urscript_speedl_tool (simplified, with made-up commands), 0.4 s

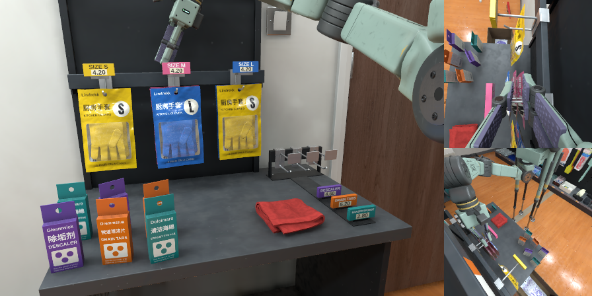R -145 -23 815, -44 90 -1, -24 -11 96, 14. Base. Camera 1056, 0 26 97, 100 2 0

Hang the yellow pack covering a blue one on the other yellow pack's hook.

speedl(in_tool([-0.207, 0.000, -0.099, 0.00, 0.00, 0.00]), a=5)
rq_move(225)
set_base([0.000, 0.000, 0.000])
